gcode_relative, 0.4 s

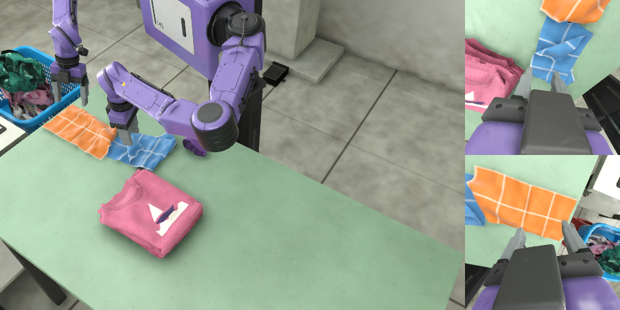R 415 -201 898, 26 9 -96, 67 -74 11, 75. L 368 75 913, 0 0 -100, -82 -57 0, 40. Base. Camera 720 919 1835, -43 -48 -76, -74 67 0

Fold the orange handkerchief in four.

T1 G91 G1 X-17.5 Y20.2 Z-9.8 A6.3 B-3.8 C-13.2 S82.4
